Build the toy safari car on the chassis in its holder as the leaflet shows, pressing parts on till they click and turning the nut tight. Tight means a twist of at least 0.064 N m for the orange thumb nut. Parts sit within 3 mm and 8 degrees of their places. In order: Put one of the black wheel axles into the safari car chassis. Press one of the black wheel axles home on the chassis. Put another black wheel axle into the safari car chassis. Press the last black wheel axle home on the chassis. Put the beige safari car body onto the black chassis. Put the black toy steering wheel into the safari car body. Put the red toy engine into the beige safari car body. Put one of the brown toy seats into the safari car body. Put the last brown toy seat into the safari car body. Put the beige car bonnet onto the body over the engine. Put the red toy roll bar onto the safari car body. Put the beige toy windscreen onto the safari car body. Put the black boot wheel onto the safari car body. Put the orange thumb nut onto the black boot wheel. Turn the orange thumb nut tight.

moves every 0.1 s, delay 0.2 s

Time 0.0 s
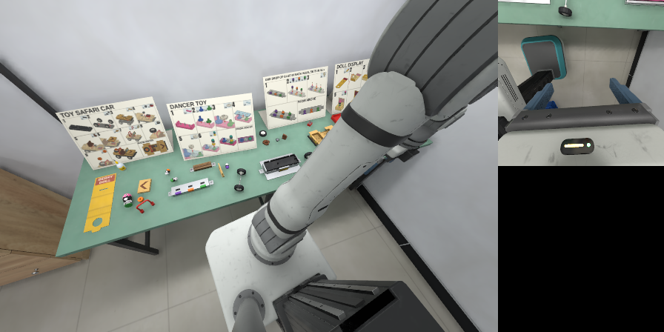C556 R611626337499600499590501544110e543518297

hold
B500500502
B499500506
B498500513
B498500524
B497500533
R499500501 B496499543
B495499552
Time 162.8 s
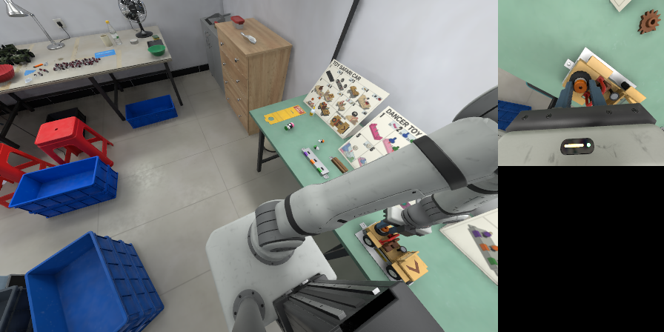C556 R627669294500600500591501458032e576532288

R499500500500440500500
R500500500499441500500
R500500500499441500500
R500500500500440500500
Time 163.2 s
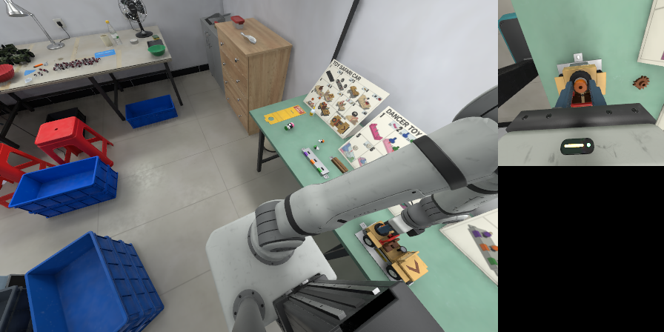C556 R627669294500600500587500549032e576532288

R500500500500444500468
R500500500500464500500
R500500500500485500500
R500499500
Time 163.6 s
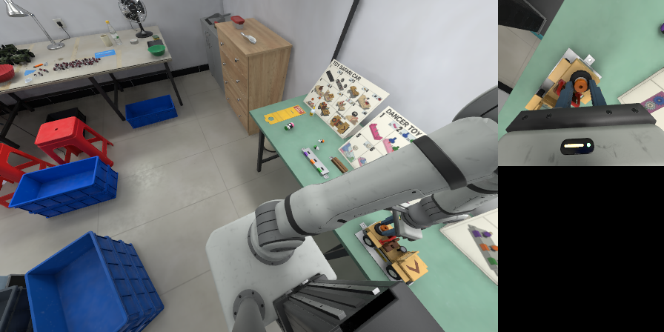C556 R627669294500600500523500597032e576532288

hold
hold
hold
hold
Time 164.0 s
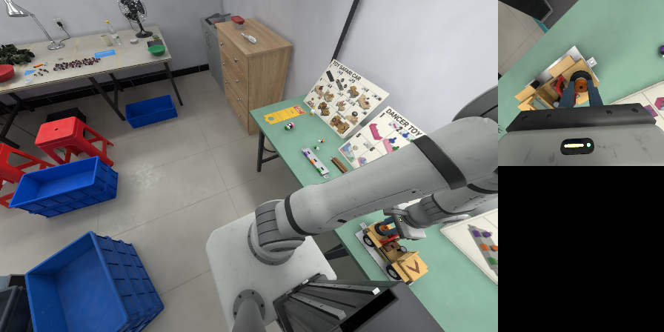C556 R627669294500600500510500600024e575532288

R500500500500524500500
R500500500500547500500
R500500500500559500500
R500500500500559500500
R500500500501559500500
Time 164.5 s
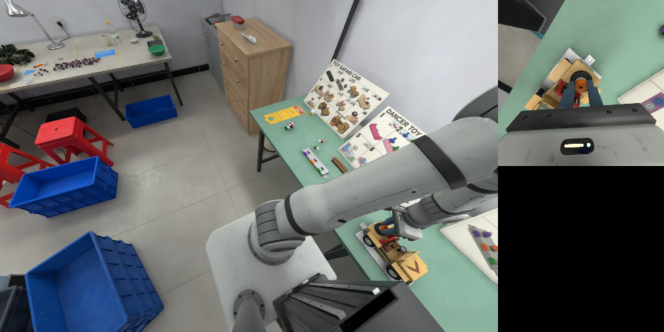C556 R627669294500600500540500592024e576532288

R500500500501559500500
R500500500500560500500
R500500500500560500500
R500500501500560500500
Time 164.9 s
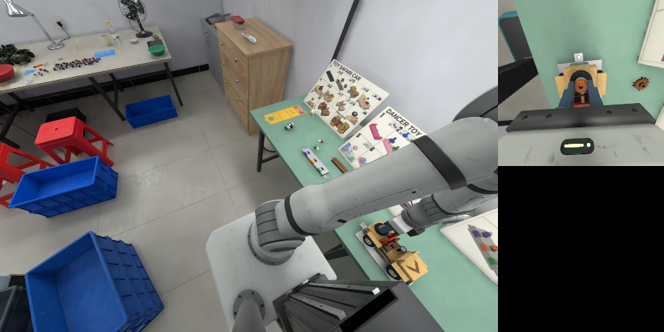C556 R627669294500600500595500532024e576532288

R500499500500559500500
R500499500500559500500
R500500500501560499500
R501500500500560499500
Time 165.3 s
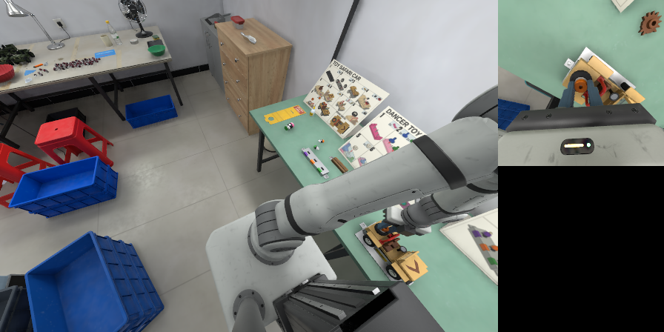C556 R626669294499600500587500451024e576532288

R501500500500560500500
R501500500501559500500
R501500500501559500500
R501500500501560500500
